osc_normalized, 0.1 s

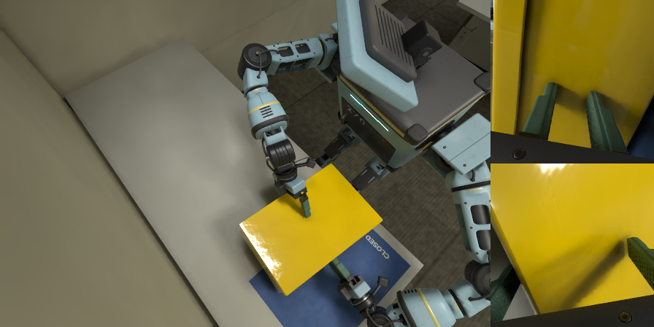R 476 88 160, -2 57 -82, -1 82 57, 110. L 470 291 101, 3 -100 -1, 0 1 -100, 31. Base. Camera 785 238 1022, -26 -38 -89, -84 54 1

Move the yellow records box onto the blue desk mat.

[-0.001, 0.129, -0.003, 0.012, -0.006, 0.023, -0.99, -0.018, 0.129, 0.000, -0.004, -0.001, 0.021, 0.40, 0.000, 0.000, 0.000]
